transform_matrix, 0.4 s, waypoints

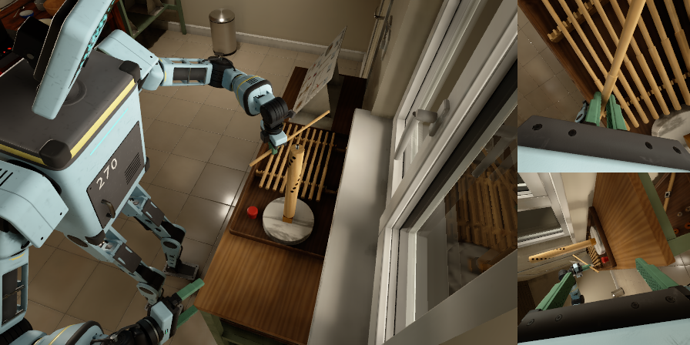R 404 -249 958, 42 83 -37, -17 -33 -93, 110. L 465 347 922, -1 10 -99, 68 -72 -8, 12. Base. Camera 642 -460 1815, -17 60 -78, 96 27 -1
right matrix: 0.890 -0.167 0.424 0.404 -0.456 -0.333 0.826 -0.249 0.004 -0.928 -0.372 0.958; gripper: 0.110
left matrix: 0.729 0.684 -0.013 0.465 0.681 -0.725 0.101 0.347 0.060 -0.082 -0.995 0.922; gripper: 0.012
base: 0.000 0.000 0.000

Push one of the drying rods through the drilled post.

left matrix: 0.934 0.338 0.115 0.484 0.303 -0.920 0.247 0.365 0.190 -0.196 -0.962 0.943; gripper: 0.000
